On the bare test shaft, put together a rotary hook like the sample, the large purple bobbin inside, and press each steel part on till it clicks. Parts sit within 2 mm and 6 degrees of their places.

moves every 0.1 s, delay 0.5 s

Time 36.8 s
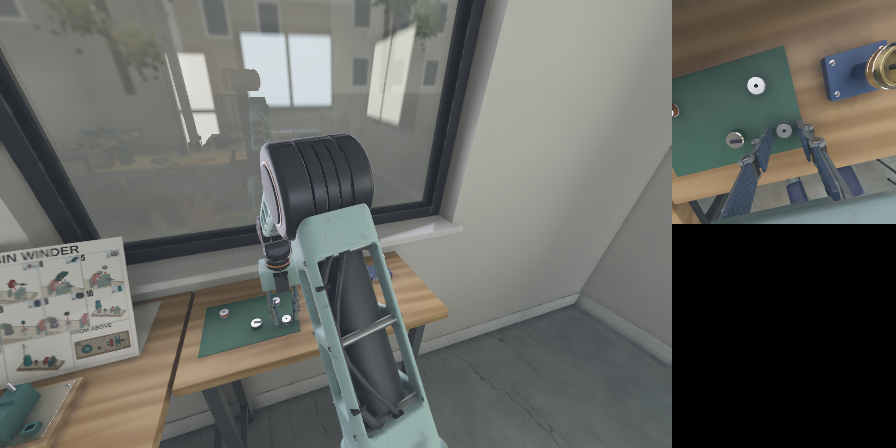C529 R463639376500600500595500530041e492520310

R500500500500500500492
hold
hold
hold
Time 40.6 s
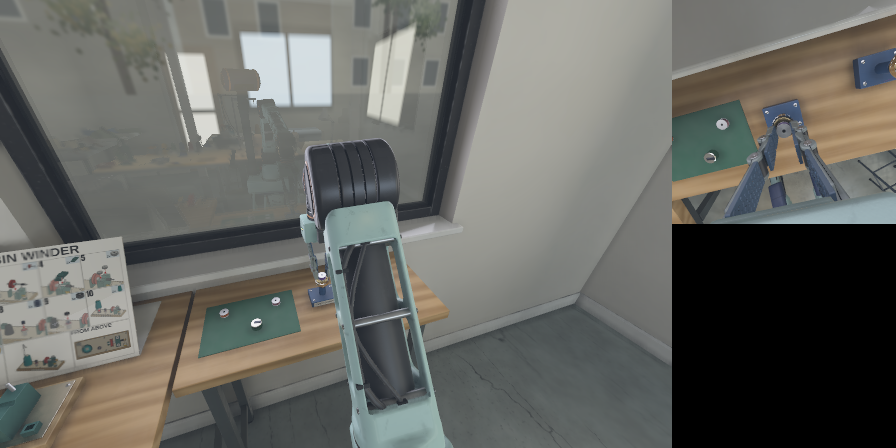C529 R488619400501600500595499530024e501523318

hold
hold
R500500500499500500517
hold
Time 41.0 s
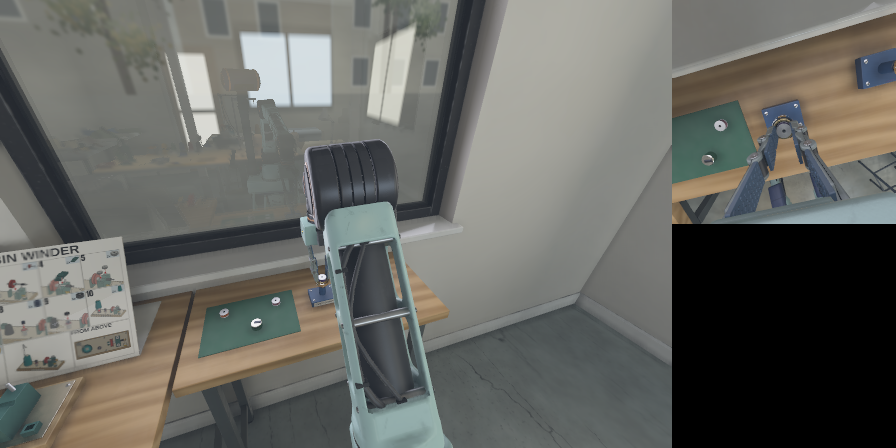C529 R488621400501600500595499530024e501523318

R500501500500500500500
hold
hold
R500499500
hold
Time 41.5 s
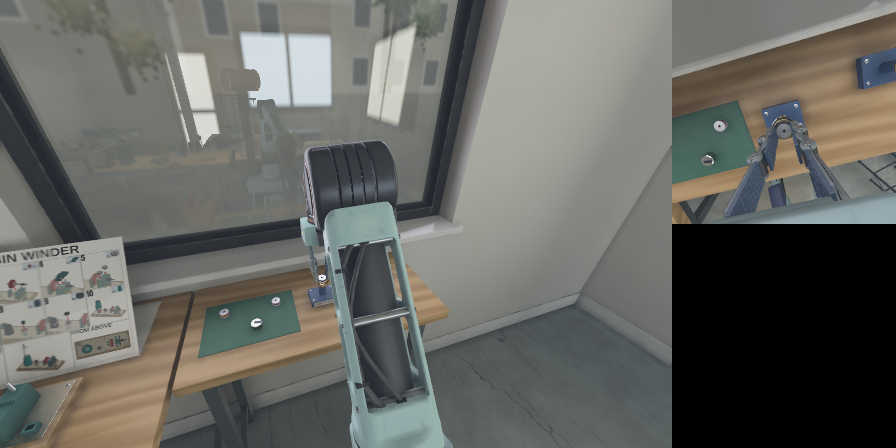C529 R488621400501600499595499530028e501524319

hold
hold
R499493499
R495487497
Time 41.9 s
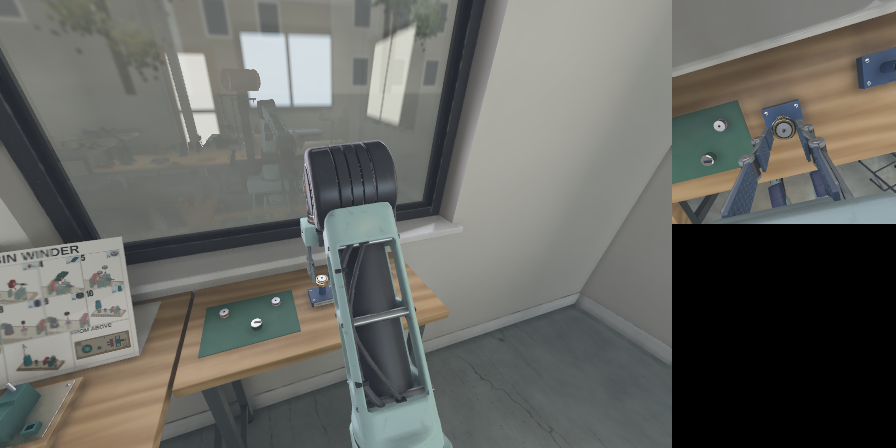C529 R488621400501600499595499530041e501523318

R484484490500501500500
R472487483500502500505
R463493477500503500500
R459500474500503500500
R458506474500503500500
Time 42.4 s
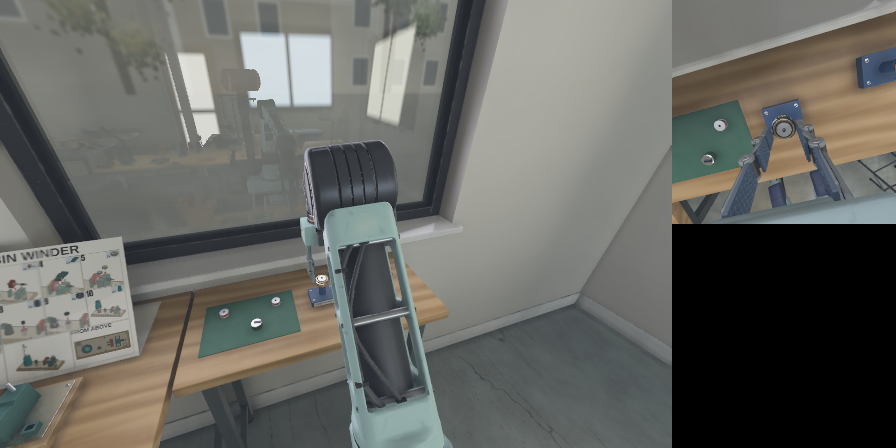C529 R487619399501600499595499530041e501523317

R459510474500504500500
R459514474500504500500
R460516475500503501500
R463518477500503501500
